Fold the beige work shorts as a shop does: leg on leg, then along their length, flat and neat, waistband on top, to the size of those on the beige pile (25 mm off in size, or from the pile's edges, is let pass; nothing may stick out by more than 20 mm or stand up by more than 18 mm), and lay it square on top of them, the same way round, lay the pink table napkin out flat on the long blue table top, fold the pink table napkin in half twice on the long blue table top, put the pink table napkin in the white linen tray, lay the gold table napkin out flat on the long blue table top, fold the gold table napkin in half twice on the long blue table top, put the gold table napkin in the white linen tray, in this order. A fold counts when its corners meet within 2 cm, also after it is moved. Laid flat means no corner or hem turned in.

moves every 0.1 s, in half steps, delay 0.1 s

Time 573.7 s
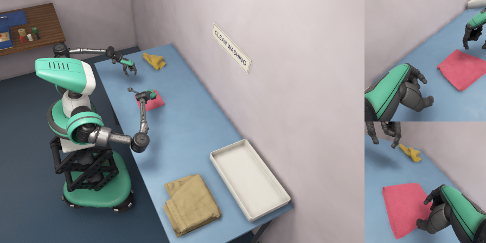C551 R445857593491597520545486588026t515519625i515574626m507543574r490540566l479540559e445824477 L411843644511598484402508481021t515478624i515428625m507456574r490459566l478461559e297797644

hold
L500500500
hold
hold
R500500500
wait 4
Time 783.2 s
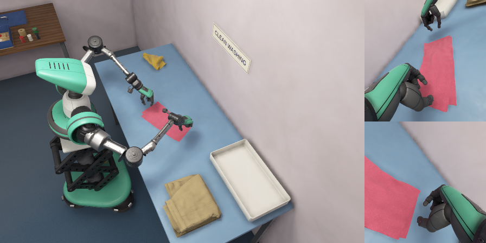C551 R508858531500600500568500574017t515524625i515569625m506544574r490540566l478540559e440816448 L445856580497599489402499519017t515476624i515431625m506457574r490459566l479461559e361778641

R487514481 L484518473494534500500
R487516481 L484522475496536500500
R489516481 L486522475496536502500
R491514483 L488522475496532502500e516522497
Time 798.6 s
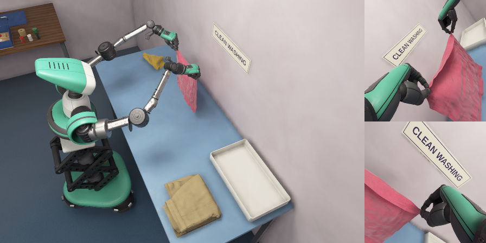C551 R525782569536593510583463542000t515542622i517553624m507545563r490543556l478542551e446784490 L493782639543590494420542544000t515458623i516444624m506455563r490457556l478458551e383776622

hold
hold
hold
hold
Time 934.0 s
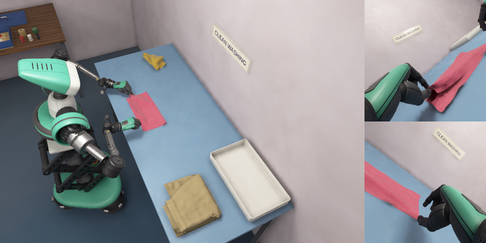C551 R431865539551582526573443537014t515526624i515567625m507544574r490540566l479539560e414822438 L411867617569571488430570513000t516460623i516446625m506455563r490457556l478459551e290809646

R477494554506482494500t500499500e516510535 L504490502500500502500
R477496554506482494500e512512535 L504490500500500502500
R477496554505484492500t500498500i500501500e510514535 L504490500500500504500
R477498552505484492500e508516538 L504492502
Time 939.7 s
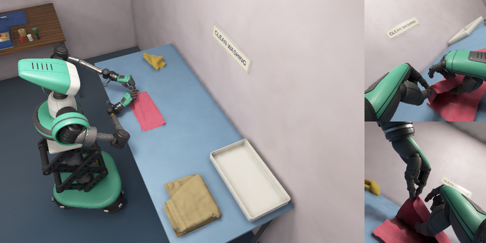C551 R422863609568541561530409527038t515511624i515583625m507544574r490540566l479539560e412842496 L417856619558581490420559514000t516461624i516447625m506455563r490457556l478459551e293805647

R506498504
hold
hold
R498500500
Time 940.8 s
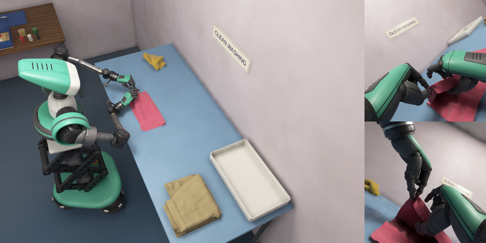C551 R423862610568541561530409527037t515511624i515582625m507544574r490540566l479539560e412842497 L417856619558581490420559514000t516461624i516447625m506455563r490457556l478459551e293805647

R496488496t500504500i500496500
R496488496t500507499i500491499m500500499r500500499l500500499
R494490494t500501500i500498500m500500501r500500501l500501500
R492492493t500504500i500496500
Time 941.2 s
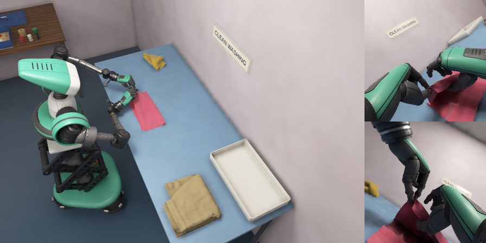C551 R422860609568541561530409527026t515518624i515574625m507544573r490540565l479539559e412842496 L417856619558581490420559514000t516461624i516447625m506455563r490457556l478459551e293805647

R490494493m500500501r500500501
R490496493t501511499i501489499m500500498r500500498l500500498
R490498493t500501500i500499500m499500500r500500499l500499500
R490500493t500502500i500498500
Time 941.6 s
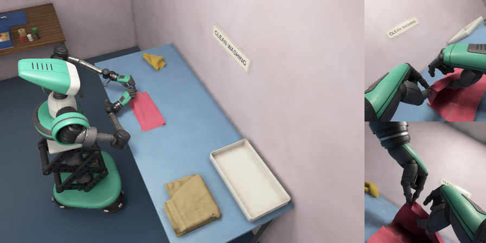C551 R420859608568541561530409527018t516524624i516569625m507544573r490540565l478540559e412842495 L417856619558581490420559514000t516461624i516447625m506455563r490457556l478459551e293805647

R494500494t500506499i500495499m500500498r500500498l501500499e502496500
R496500496t499500500i499500500m501500500r500500501l501500500
R498498498t500502500i500498500r500500501
R498500498500500502500t499496501i499504501m500500502l500500501
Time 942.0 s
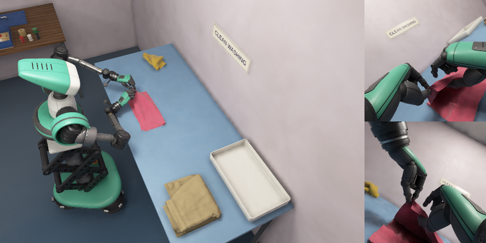C551 R419859607568541561530409527015t515526624i515568625m507543573r490540565l479539559e413842495 L417856619558581490420559514000t516461624i516447625m506455563r490457556l478459551e293804647

hold
hold
R500498500
R500500500t500499500i500501500
R500502500500502498500
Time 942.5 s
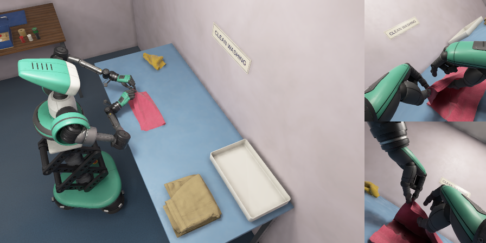C551 R419859607568541561531409527019t515523624i515570625m506544574r490540566l479539559e413842495 L417856619558581490420559514000t516461624i516447625m506455563r490457556l478459551e293804647

R498506500502502498500t500496500i500504500
R496510498502504498500t500497500i500503500
R498512500504506498500t500496500i500503500
R500512502504510496500t500493500i500507500
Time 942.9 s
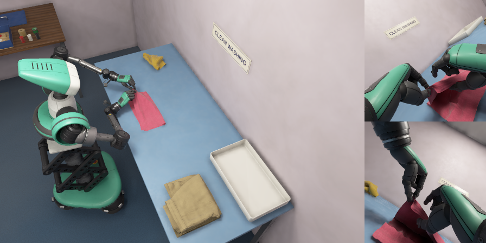C551 R419861607570540560530408526024t515520624i515574625m506544574r490540566l479539559e412843495 L417856619558581490420559514000t516461624i516447625m506455563r490457556l478459551e293804647

R504512504506514494500t500496500i500503500
R507506508506514494500t500493500i500507500
R513502509504510496500i500504500
R515498509
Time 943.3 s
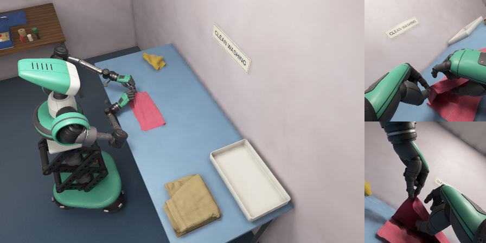C551 R420862607576535555528406520032t514515624i515579625m506544574r490540566l479539559e408846500 L417856619558581490420559514000t516461624i516447625m506455563r490457556l478459551e293804647

R515498509
R515498511
R515498511
R513496509
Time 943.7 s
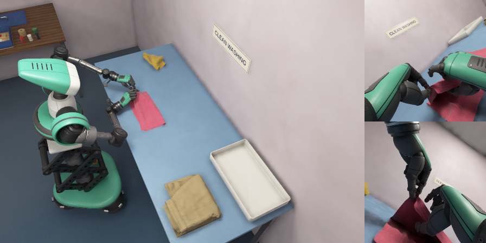C551 R423862610577534554528406519037t514511624i515582625m506544574r490540566l479539559e407845502 L417856619558581490420559514000t516461624i516447625m506455563r490457556l478459551e293804647

R510496505
R508496503
R504498504e504492506
hold
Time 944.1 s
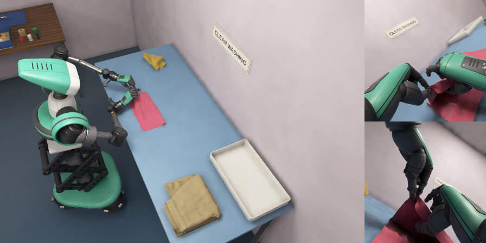C551 R425862611577534554528406519037t514511624i515582625m506544574r490540566l479539559e407845502 L417856619558581490420559514000t516461624i516447625m506455563r490457556l478459551e293804647

hold
R500500500
hold
Rt501501500
R500496500
R500494500t500503500i500498500
R500492498t500507500i500494500m500500498r500500499l500500499 L500500500
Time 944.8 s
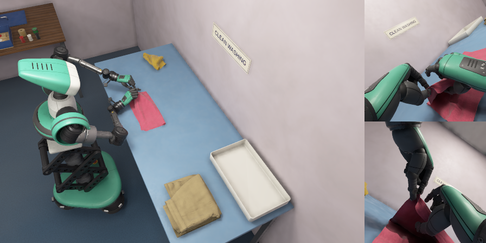C551 R426861611577534554528406519036t515512624i515582625m506544574r490540566l479539559e408844503 L417856619558581490420559514000t516461624i516447625m506455563r490457556l478459551e293804647

R498490498t500503500i500496500m499500500r500501500l500500501 L500502500
R498486498t500506499i500494499m500500499r500500499l501500500 L500504498
R498486498t500499500i500499500m500500501r500500501l500500501 L500504498
R496488496498502498500t500501500i500497500 L498506500
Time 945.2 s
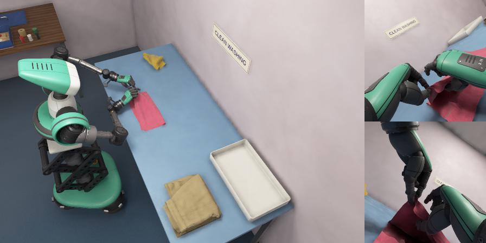C551 R425859611577534554528406519029t515517624i515577625m506543574r490540566l479539560e408843503 L417857619558581490420559514000t516461624i516447625m506455563r490457556l478459551e293805647

R494488494t501508499i501491499m500500499r500500499l500500499 L496510500500500498500
R492490493500500500500t500503500i500497500m500500501r501500500l501500500 L496512498500500496500
R490492493t500505499i500495499m500500499r500500499l501500499 L494512496500500496500
R492496493t499498501i499502501m500500501r500500501l500500501 L496510496
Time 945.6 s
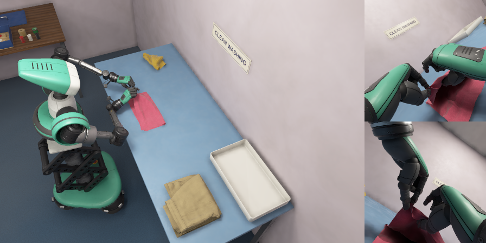C551 R424857610578534553528406520021t516521624i516571625m506543573r490540566l478539559e409843502 L416858619559580489421560514000t516461624i516447625m506455563r490457556l478459551e292806647

R492498495t500502500i500498500r499500500l500501500 L496508498500500498500
R494500496t500507499i501493499m500500498r500500498l500500498 L498506498
R496500498t500501500i500499500m500500501r500500501l501500500
Ri500502500m500500501r500500501l500500501
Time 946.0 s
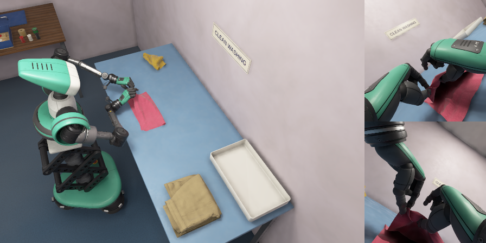C551 R422857609577534553528406520018t515524624i516569625m506543574r490540565l479539559e409843501 L416861618560579489422561514000t516461624i516447625m506455563r490457556l478459551e292808647

Rl500500501 L498500500
hold
hold
hold
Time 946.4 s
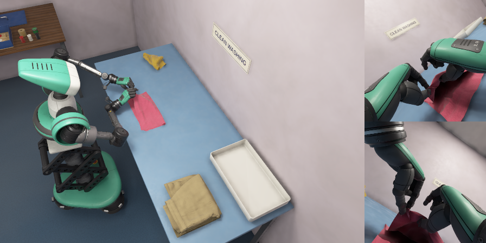C551 R422857609577534553528406520020t515523624i516571625m506543574r490540566l479539560e409843501 L415861618560579489422561514000t516461624i516447625m506455563r490457556l478459551e292808647

R498506500
R498514498 L500496500
R494524494 L502492500
R489528491 L504488500500498500500
R481524485500500502500 L508484501500496504500
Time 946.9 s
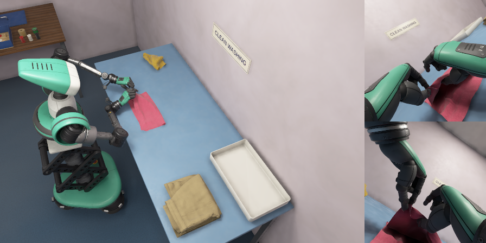C551 R422860609577534553528406520020t515523624i516571625m506543574r490540566l479539560e408845501 L416860618560579489422561514000t516461624i516447625m506455563r490457556l478459551e292807647

R475516480498500504500e499506490 L508482503501494508500
R468508472496500506500e503504486 L508480501501492512500
R466502468496500506500i499501500 L508482501501492512500
R472502466494502506500 L512482503501490516500
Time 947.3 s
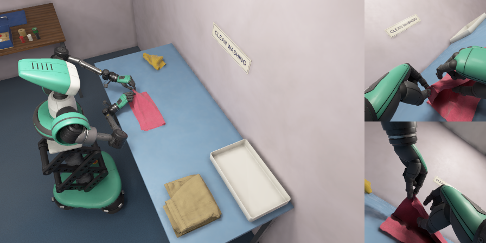C551 R417863604576537553530407521020t515523624i516571625m506543574r490540566l479539560e407846499 L417857619557582492419557511000t516461624i516447625m506455563r490457556l478459551e293804648

R484502465494504506500t500499500 L516480503501488518500
R500500462495506508500 L520478505501486520500
R511500459495508510500t500498500i500501500 L520478505499486520500
R519500455495510508500t500499500e512496469 L520480505499486518500
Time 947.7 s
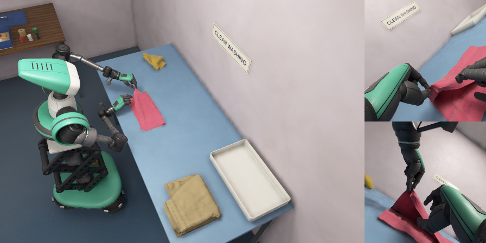C551 R413864597575543550536410524021t515522624i515572625m506543574r490540566l479539560e408848493 L420853620547588497412547504000t516461624i516447625m506455563r490457556l478459551e298800649

R519500455496508506500t500499500e514494467 L518482505499488516500
R519498455496508506500e514494465 L518484507499490514500
R521498457496506506500t500499500i500501500e512496463 L516484505499490512500e532476500
R521498457496506506500e512494461 L516484505499490512500t504468483
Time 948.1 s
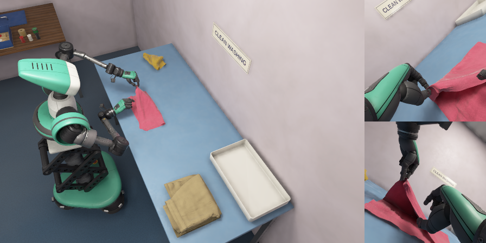C551 R416864588575548545542412524022t515521624i515572625m506543574r490540566l479539560e410847486 L423850621537593500407537497000t516461624i517447625m506455563r490457556l478459551e305796649

R521500455496506504500e510492461 L518484505501492512500
R521500455498506504500e510490461 L518486507501492510500
R521500455498506504500t500499500 L516484507501492510500
R519500455498506504500 L516484507499492510500
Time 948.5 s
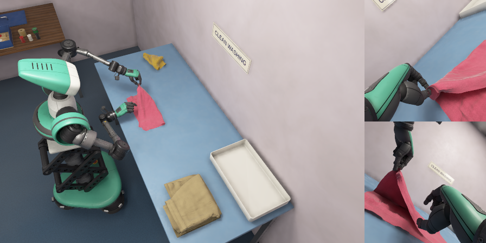C551 R421864577575553540547415524023t515520624i515573625m506543574r490540566l479539560e413845478 L427847623528596502404528490000t516461624i517447625m506455563r490457556l478459551e312791649

R519500455496504504500 L516484505499494508500
R519500459496504504500 L516486505501494508500
R520498463498504504500i500501500 L514488503501494508500
R514498471e506488476 L510490503500496506500
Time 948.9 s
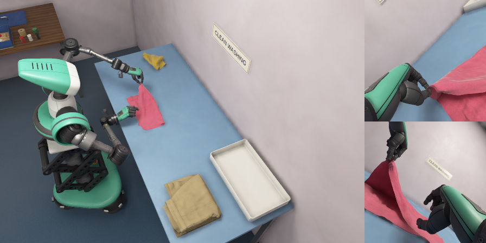C551 R425865568575556536550417525024t515520624i515573625m506543574r490540566l479539560e414844469 L430844624521598503403521485000t516461624i517447625m506455563r490457556l478459551e317788648

R511500479498502502500 L506494504500496504500
R505500490498502500500 L504496502
R502498496
hold
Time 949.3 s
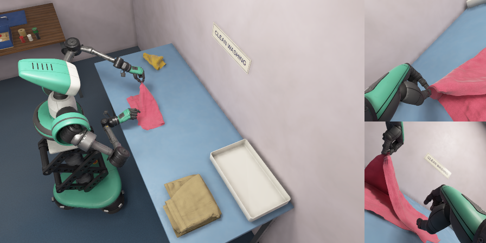C551 R428865563574557535552418524024t515520624i515574625m506543574r490540566l479539560e415842464 L432843625518598503403518483000t516461624i517447625m506455563r490457556l478459551e320787648

hold
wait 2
R500500498498500504500i500501500 L498502498500502498500
R502500496497500508500t500505500i500496500m500500499r500500499 L494504496500502496500
R504498494495500512500t500501500i500499500m500501500r500500499 L490508493500504494500
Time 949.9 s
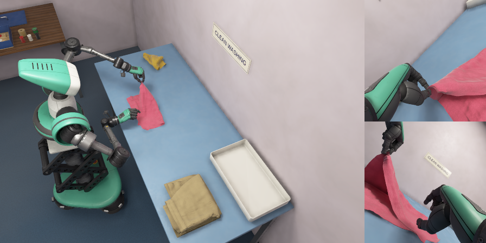C551 R428865563573559534553419525025t515520624i515575625m506543574r490540566l479539560e415842464 L432843625519598503403519483000t516461624i517447625m506455563r490457556l478459551e320787648

R505498492493500514500t500504500i500497500 L487510491501504492500
R507500492491500519500t501510498i501491498m500500498r500500498l500500498 L485512491501506490500
R509502491489500523500t500499500i500500501m500499500r500500501l501500500 L485514487501506488500
R509502489490500525500t500504500i500496500r500501500 L483518487501506488500
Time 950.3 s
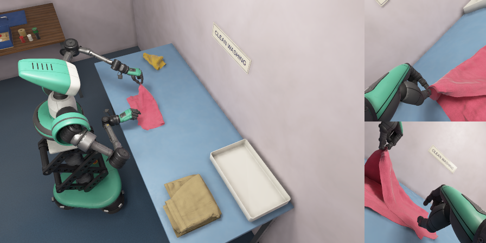C551 R429865561566569530563428529014t515527623i516568624m506544573r490540565l479539558e415840462 L429845623525597503404525487000t516461624i517447625m506455563r490457556l478459551e316790649

R507502490489500523500t499497501i499502501m500500501r500500501l500500501e507482490 L483518487501508488500
R509504491489500523500t500502500i500497499e509482491 L481518487501508488500
R510506493489500521500t500498500i500501500e505484492 L481520485501506488500
R510510493491500519500e503490492 L479522485501506486500
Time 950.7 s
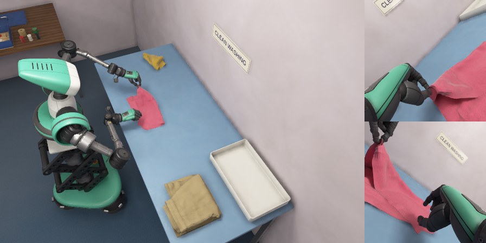C551 R430867559553581525574442534015t515526624i515568625m506543574r490540566l479539559e417837459 L426849620534594502406534492000t516461624i517447625m506455563r490457556l478459551e310794649

R512510493491500517500 L479522485501508486500
R512516493491500517500 L479526485499508486500
R512514495493500516500 L483522487499508486500
R510514495495500514500 L483522489501506488500
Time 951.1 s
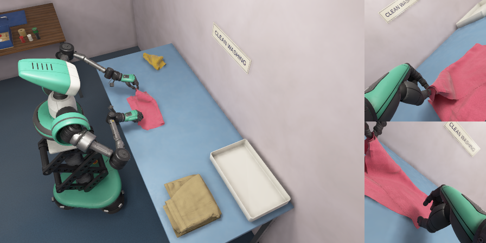C551 R432870558542589519580454537017t515524624i515570625m506543574r490540566l478539559e417835457 L422854617543590501410543497000t516461624i517447625m506455563r490457556l478459551e305799649

R508514495495500512500 L485520489501504490500
R508512497497500508500 L489514491499504492500
R506508498496500506500 L492510495
L494506498500502498500
